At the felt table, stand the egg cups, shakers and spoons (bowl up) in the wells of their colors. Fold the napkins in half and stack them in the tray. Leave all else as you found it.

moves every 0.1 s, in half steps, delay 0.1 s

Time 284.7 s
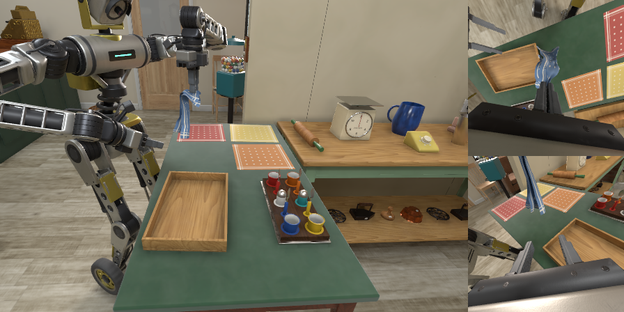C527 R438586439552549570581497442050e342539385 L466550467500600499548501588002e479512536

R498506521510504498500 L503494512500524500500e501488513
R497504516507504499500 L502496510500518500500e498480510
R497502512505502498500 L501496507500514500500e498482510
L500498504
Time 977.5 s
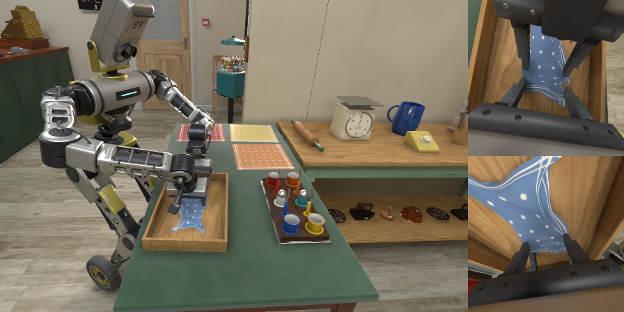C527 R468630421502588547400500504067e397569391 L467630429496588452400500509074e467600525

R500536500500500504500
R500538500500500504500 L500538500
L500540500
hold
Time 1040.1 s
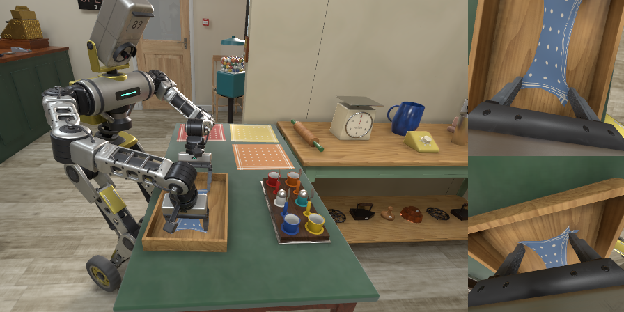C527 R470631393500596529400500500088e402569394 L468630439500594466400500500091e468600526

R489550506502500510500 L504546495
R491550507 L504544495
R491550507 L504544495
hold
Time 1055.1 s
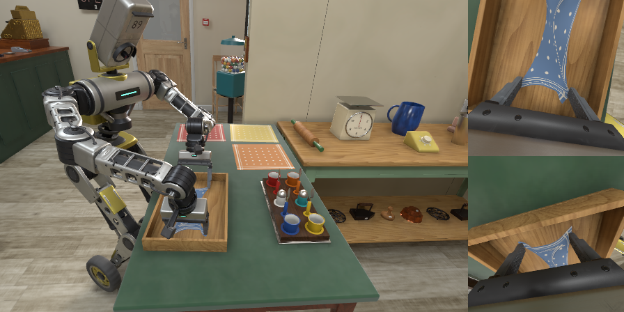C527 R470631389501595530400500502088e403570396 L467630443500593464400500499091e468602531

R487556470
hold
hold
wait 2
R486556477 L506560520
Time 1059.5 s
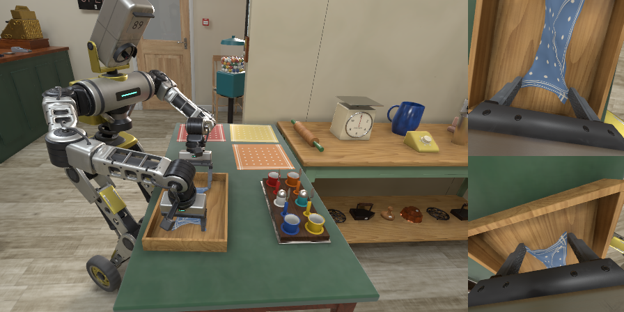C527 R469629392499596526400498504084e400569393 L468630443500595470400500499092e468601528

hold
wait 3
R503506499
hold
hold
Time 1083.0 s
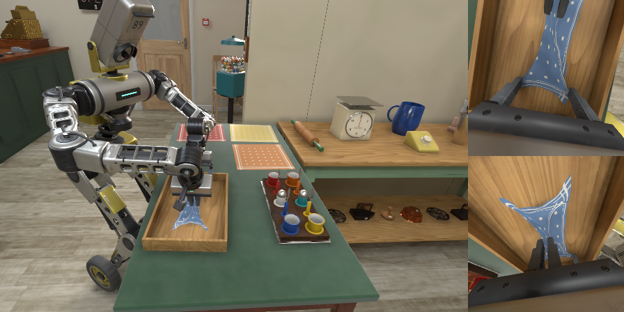C527 R472625413499591541400500500008e400573394 L468630443500595469400500499092e468601529

R501516503
R501520503e500500500
R501522503
R502518501
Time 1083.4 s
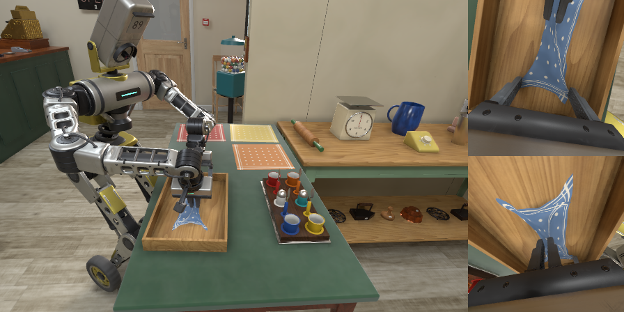C527 R472627414499591541400499500008e400573394 L468630443500595469400500499092e468601529

R502516501
R502512501
R503506499500500500500
R501504498
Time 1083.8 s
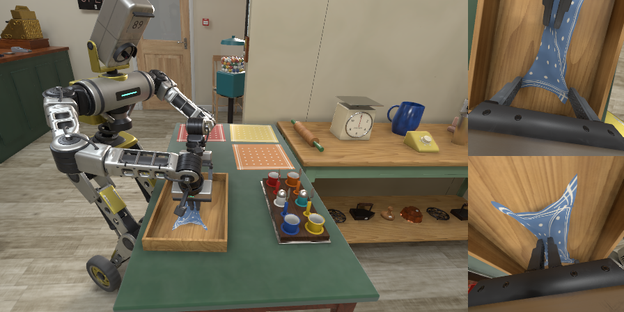C527 R472630415499591541400500500008e401574395 L468630443500595469400500499092e468601529

hold
R501504498500500500500
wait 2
R503510499 L501534503
R502514501 L501536503
R500520500 L500538504
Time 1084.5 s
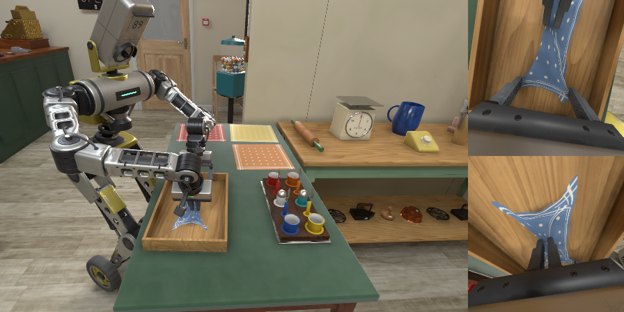C527 R472630415500591541400500500008e400574394 L468630443500595469400500499092e468601528

R500526500
R502532501
R502536501 L501540503
R500538500
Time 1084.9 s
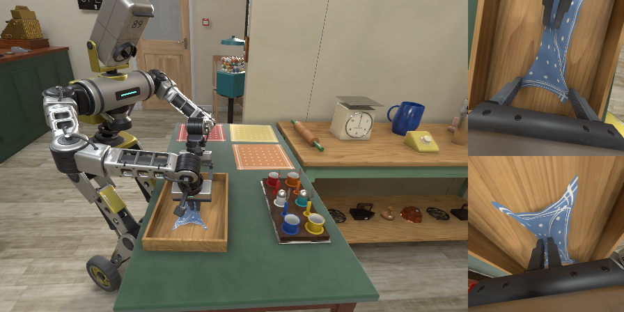C527 R472630415500591541400501500008e400575395 L468630443500595469400500499092e468601529

R500538500499500506500
R500540500 L501542503
hold
hold
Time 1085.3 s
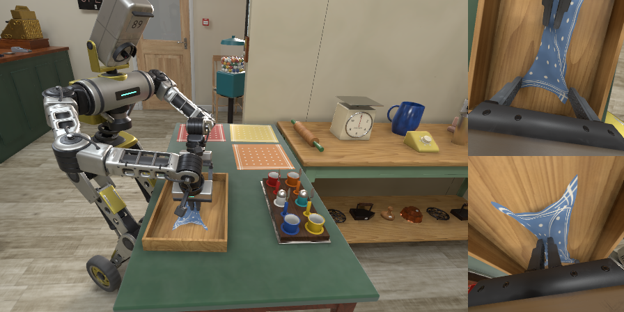C527 R472630415499591541400499500008e401575395 L468630443500595468400500499092e468601529

hold
R500542500498500504504
hold
R497542501498500504505
hold
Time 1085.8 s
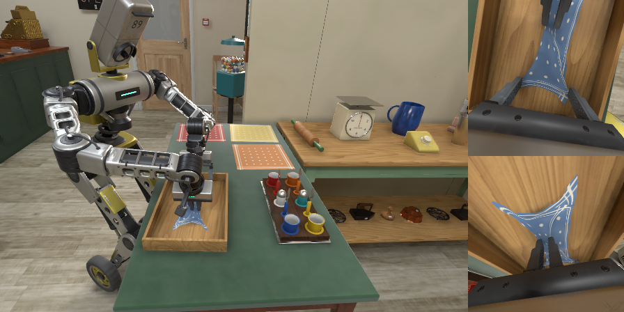C527 R472630415500591541400500500015e402575395 L468630443500595468400500499092e468601529

R496544500500500504505 L500544504
R494544499
hold
L501544503
hold
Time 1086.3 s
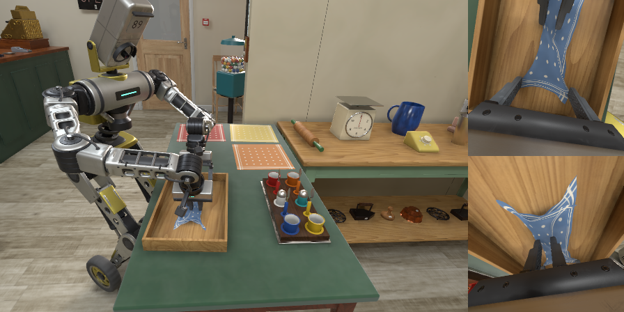C527 R472630415500591541400500500018e401575395 L468630443500595468400500499092e468601529

hold
R494546499
R494546499498500506505
hold
R492546499499500508505
hold
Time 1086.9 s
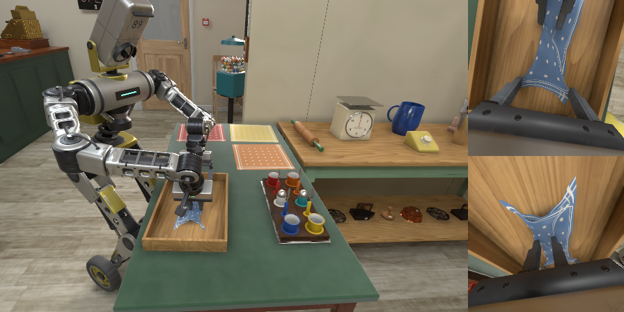C527 R473630415500591541400500500025e401575395 L468630443500595468400500499092e468601529

R490546498499500506505
hold
hold
R493546497
hold
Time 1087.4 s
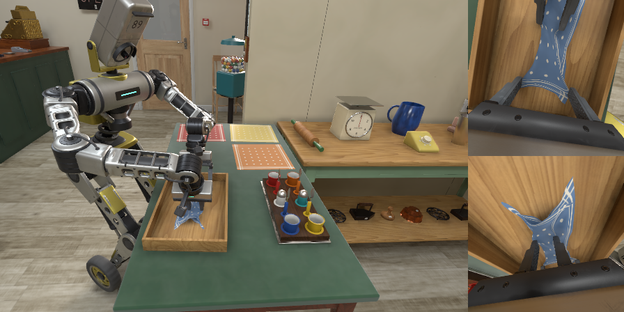C527 R472630415500591542400500500029e401575395 L468630443500595468400500499092e468601529

hold
hold
R493546497497500507505
hold
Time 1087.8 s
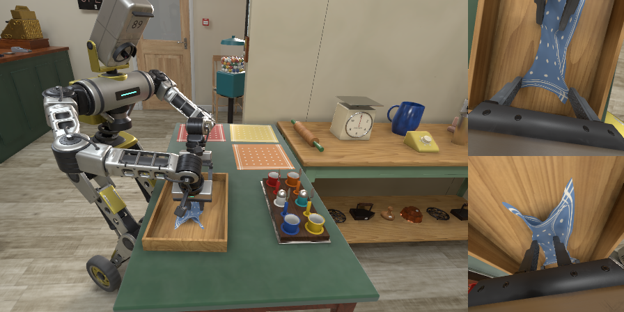C527 R472630415500591542400500500029e401575395 L468630443500595468400500499092e468601529

R493546497499500508505
R493546497499500508500
R493546497497500507505
R493548497 L501546503
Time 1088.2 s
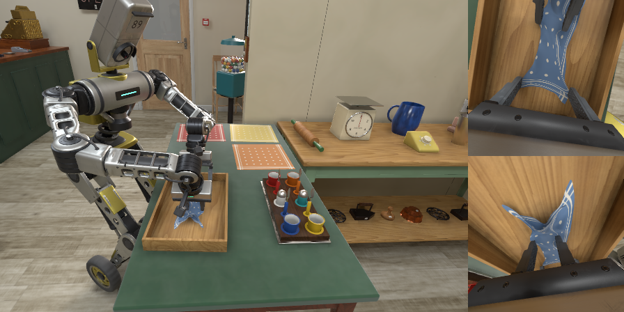C527 R472630415499591542400500500037e401575395 L468630443500595468400500499092e468601529

hold
hold
hold
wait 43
R493548497499500508504
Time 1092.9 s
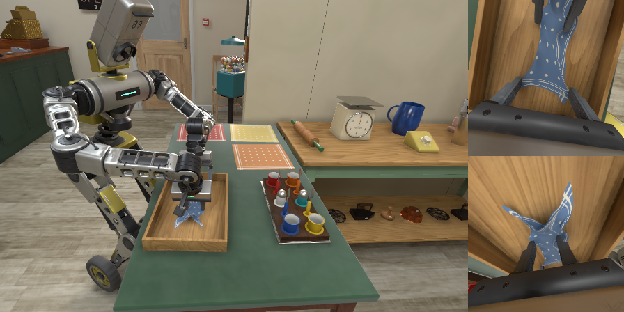C527 R472630415499591541400500499041e401575395 L468630443501595468400500499092e468601529

R493552497 L500548504
R493554497499502508504 L500550504
L500552504507500503500
R493556497499500508505
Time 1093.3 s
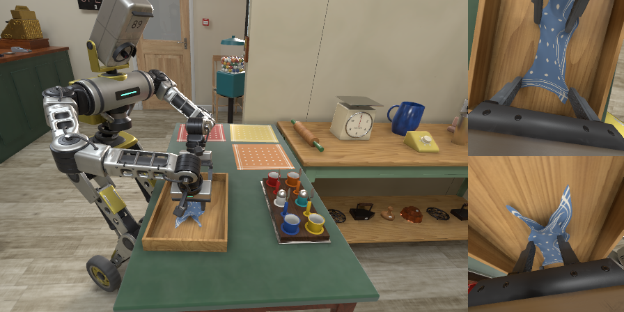C527 R471630415500591541400500500045e401575395 L468630443501595468400500499092e468601529

hold
R491556496 L500554504
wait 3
R493556495496500509505
hold
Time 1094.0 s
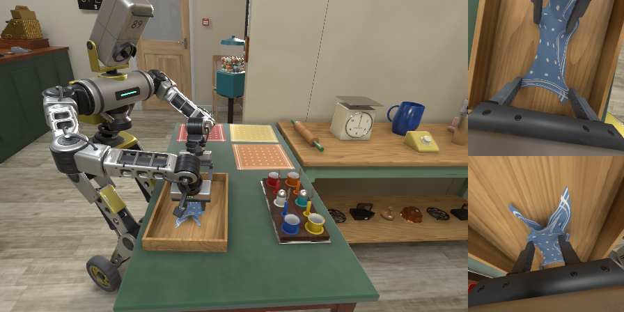C527 R471630415500591542400500499047e400575395 L468630443501595468400500499092e468601529

R493554495497502507504
R493554495498502510500 L500554504508500501500
R492554494498500510505
hold
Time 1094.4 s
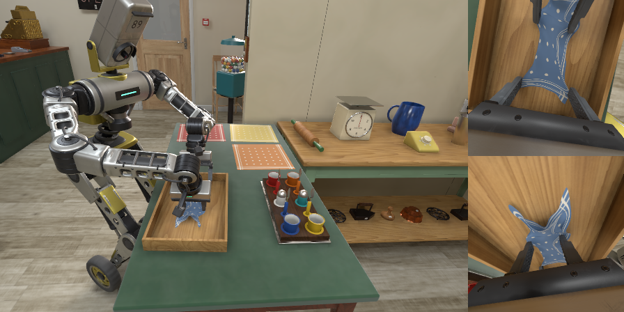C527 R471630415499591542400499499052e400575395 L468630443501595468400500498092e468601529

hold
R493554495
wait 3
R493554495496502509504
hold
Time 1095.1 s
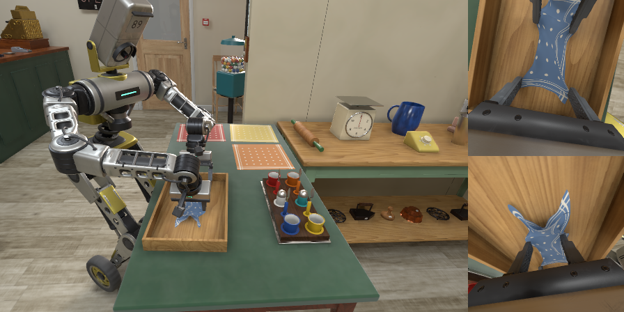C527 R471630415499591542400500499055e400575394 L468630443501595468400500498092e468601529

R492554494499500508504 L500552504
R492554494499500508500
R492554494496502509505
hold
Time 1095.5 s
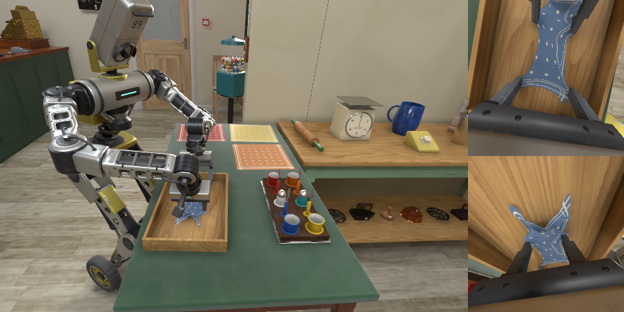C527 R471630415500591542400500499059e400575394 L468630443501595468400500498092e468601529

R492554494 L500554504
R492554494499500508500
hold
hold
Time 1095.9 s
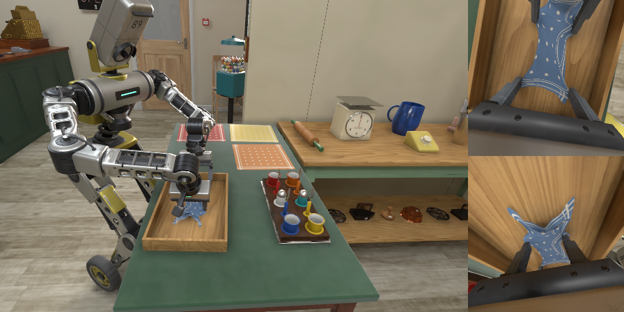C527 R470630415500591542400500499062e400575394 L468630443501595468400500498092e468601529

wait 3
R492552494497500507497 L500550504
R491548496 L500546504
R493544497496502509497 L500542504
R493542497 L500540504
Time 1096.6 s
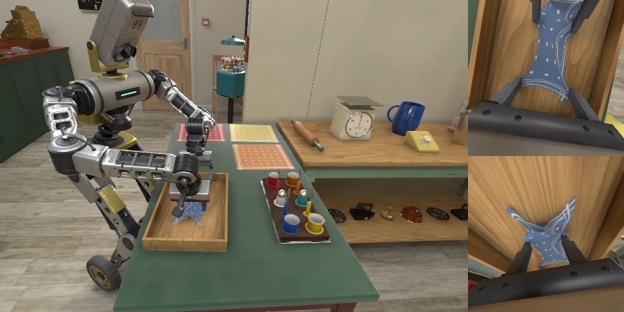C527 R470630415500591542400500499059e399575394 L468630443501595468400500498092e468601529

R492540499497500507497 L502538505
L501536503
R491540500499500508500
hold
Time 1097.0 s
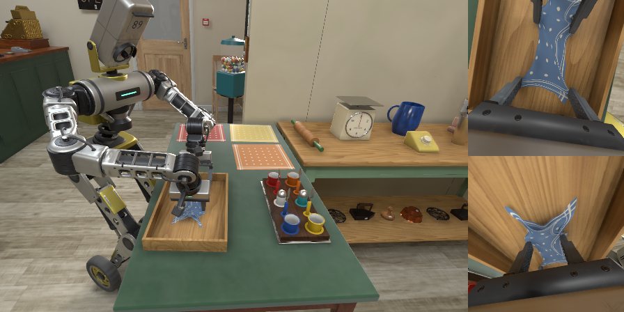C527 R470630415500591541400500500054e399575394 L468630443501595469400500498092e468601528

hold
R494530499 L503534503
R494524499
R494516499
R494508499
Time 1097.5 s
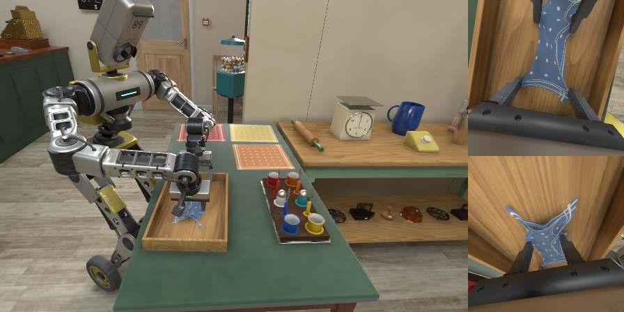C527 R470630415499591541400499500054e399575394 L468630443501595469400500498092e468601528

R496500500
R500494500
R503494499
R503498499 L501532503
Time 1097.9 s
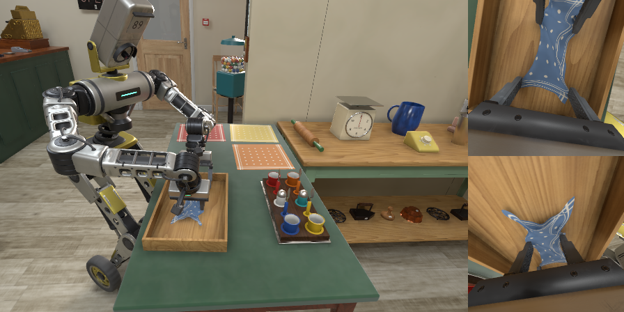C527 R469629415497591540400497500054e399575394 L468630443501595469400500498092e468601528

hold
hold
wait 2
R501498494
R501492487500502500500
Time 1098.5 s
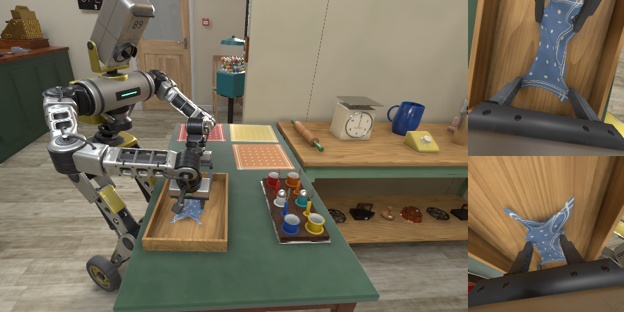C527 R469628415497591540400496500054e400574394 L468630443500595469400500499092e468601528

R502484481498502499500
R501480478496502498504
R501482472496504498500
R501486468496504498505 L500532504
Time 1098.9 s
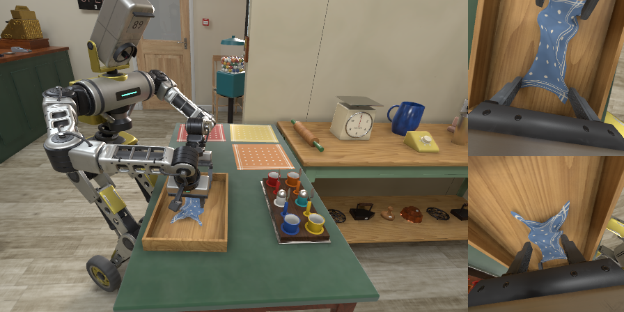C527 R469624411498592539400498501058e399572393 L468630443501595469400500499092e468601528

R500494465496504498500
R500500465496504498504
R501504468496504498500
R501506472496504500500
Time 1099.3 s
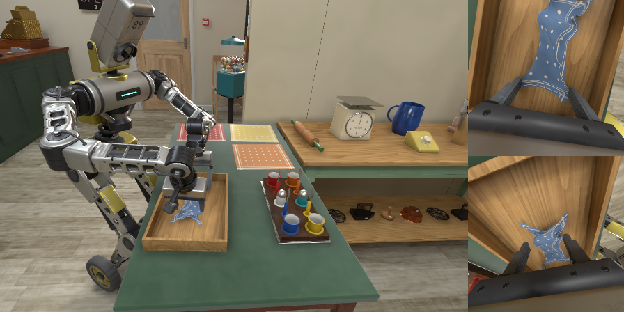C527 R469622404501593536400499505067e397571392 L468630443500595469400500499092e468601528

R501508477
R501506483498502499500
hold
R502504496
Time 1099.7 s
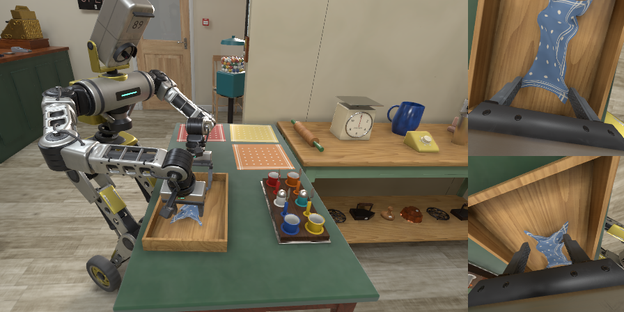C527 R469623400502594534400500506067e397571392 L468630443501595469400500499092e468601528

hold
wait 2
R502506501500504500500
R503508503499508502497
R503510503499512502500
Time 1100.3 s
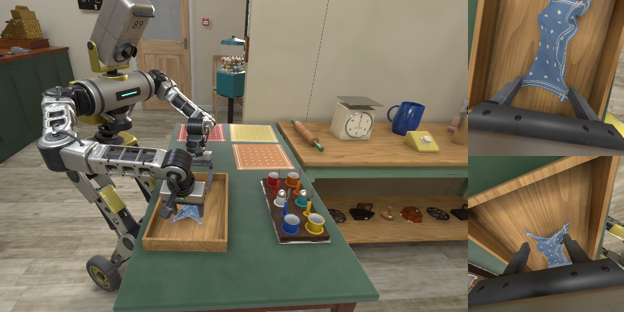C527 R469623400503594534400500509067e396571391 L468630443500595469400500499092e468601528

R505514504497514501497
R505514504497516501500e489498495
R504514506497516501497
R505514504498518499500
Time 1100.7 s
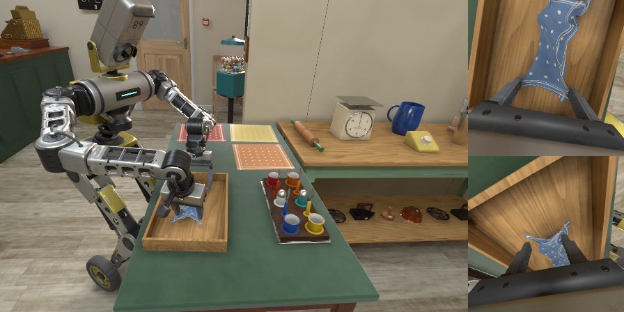C527 R470626401506595532402500519058e395571391 L468630443500595469400500499092e468601528

R505516504500516500500
R503518503499510502500
R502520501
R502520501500502500500
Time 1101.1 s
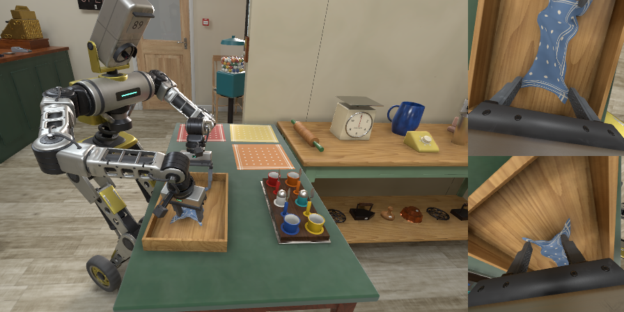C527 R470629402508595530404499528058e394572390 L468630443500595469400500499092e468601528

R503514499
R503508499
R501506498
R501506498
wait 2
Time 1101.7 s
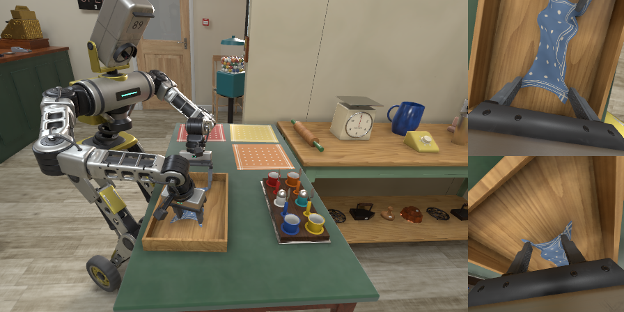C527 R470630402509595530404500529058e394573390 L468630443500595469400500499092e468601528

hold
R501510498 L500534504
R501516498 L500536504
R501522498 L500538504
R501528498 L500540504
R501534498
R501540498
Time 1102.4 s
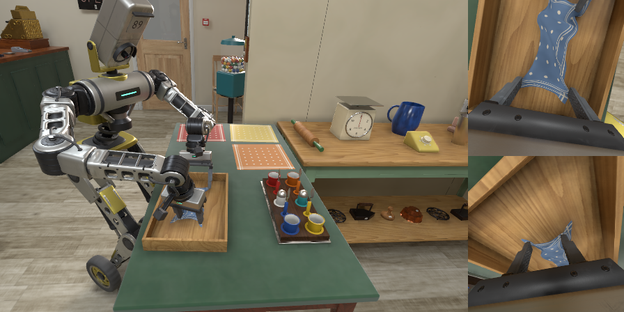C527 R470630402509595530404500529058e394574390 L468630443501595469400500499092e468601528

R501542498500500504500 L500542504
R501544498499500506500
R501546498499500506500
R498546499
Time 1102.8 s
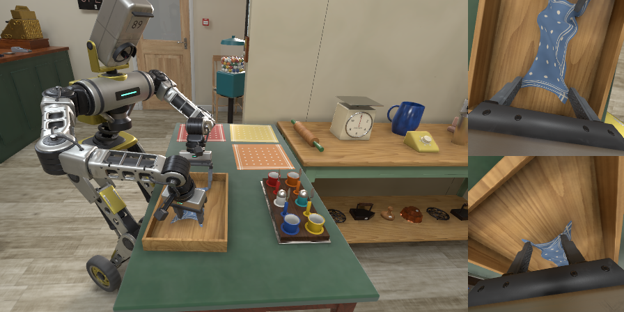C527 R470630402509595530404499529057e395574391 L468630443501595468400500498092e468601529

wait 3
L500544504
R498550499 L500546504
R498552499501500507500
L500548504
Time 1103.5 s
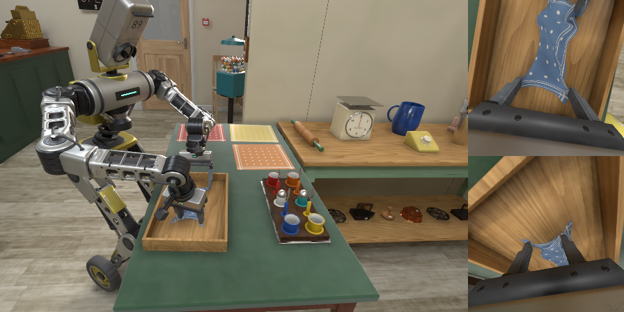C527 R471630402509595530404499529057e395574391 L468630443501595468400500498092e468601529

R496554498 L500550504
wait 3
R496554498501500507503
R495554496499498506503
R494556493499494508500
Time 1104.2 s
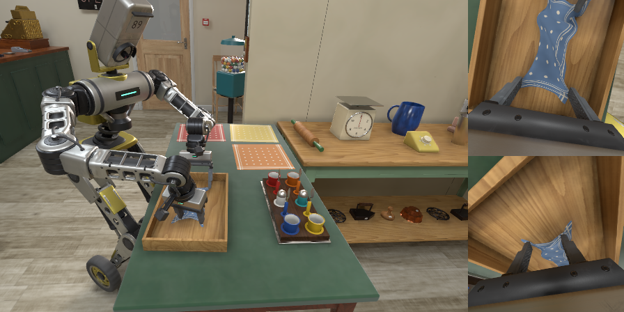C527 R471630402509595531404500529059e395574391 L468630443501595468400500498092e468601529

R493556491499492508500
R494554489499492508503
R493554486499492508500 L500552504
R491556485497492507500
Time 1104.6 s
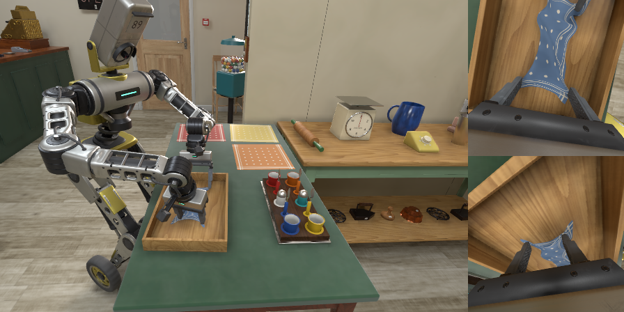C527 R471630402507595531403499524061e397574392 L468630443501595468400500498092e468601529

R491556485
R493556486 L500552504
hold
hold
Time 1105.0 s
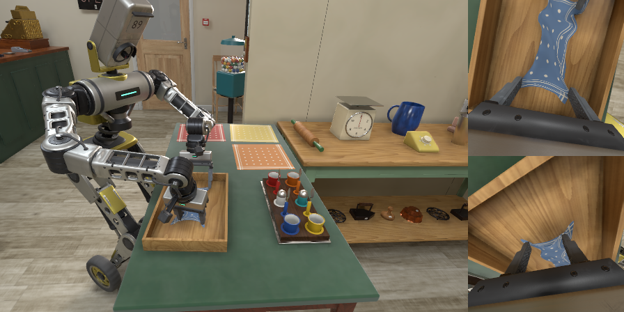C527 R471630401506595531402500521062e397574392 L468630443501594467400500498092e468601529

hold
R492556488499500508503
R493556486497498507503 L500552504509502500500
R492556483497496507500
R490556483497494507500
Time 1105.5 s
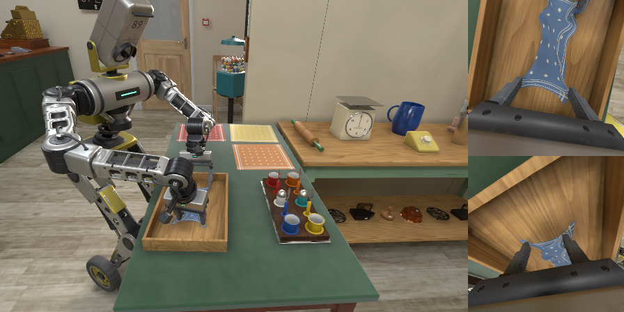C527 R471630401506595531402500520064e397574392 L468630443501594467400500498092e468601529

R491556481497494507503
R492556479495494507500
R492556479495492507500
R492556479
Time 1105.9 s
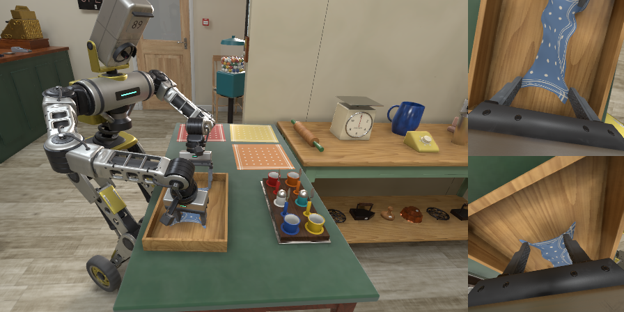C527 R471630400504595531401500515067e398574393 L468630443501594467400500498092e468601529

R490556483
hold
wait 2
R490556483496498509500
R490558478496494509503
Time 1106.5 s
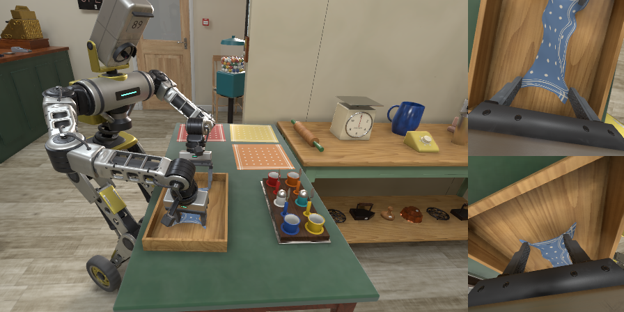C527 R471630399504595531401500513067e399574393 L468630443501594467400500498092e468601529

R491558476494494508500
R488558477494494508504 L501554507
R488558477494494508500
R490556478496494509500
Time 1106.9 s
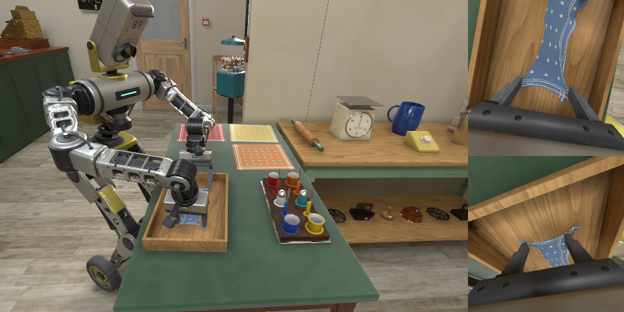C527 R471631397502595531400500507072e400574394 L468630442501594467400500498092e468601529

R489556480
hold
hold
L500554509
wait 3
R489556484496502509503
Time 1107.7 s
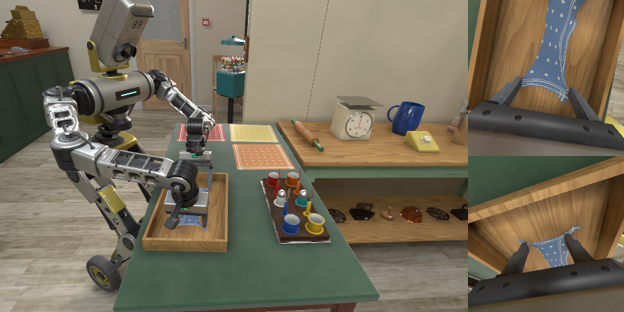C527 R471631397501595531400500504072e401574395 L468630442501594466400500498092e468602529

R488556482496500509500 L500554509511502500500
hold
R488558482495500511500
R486558481495500511504
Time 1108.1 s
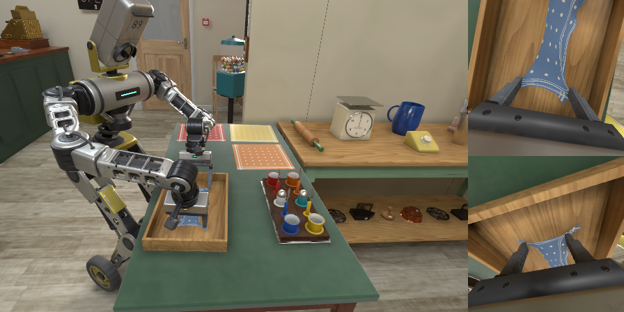C527 R471631396501595531400500503074e401574395 L468630442501594466400500498092e468602529

R485556480496500509500
R485556480
R486556481495500511500 L502556510
hold
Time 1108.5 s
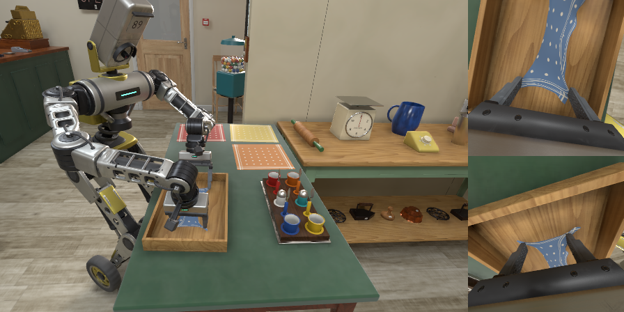C527 R471631396500595531400500502077e401574395 L468630442501594466400500498092e468602529

hold
hold
R486556483496502509503
hold
R486556483
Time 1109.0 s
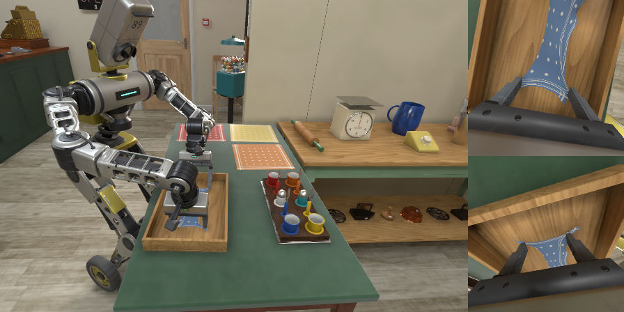C527 R470631395500595530400500501079e401574395 L468630442501594466400500498092e468602529

R484556482496500509500 L502554510
R485556480496498509504
R483556479
R485556480496500509500
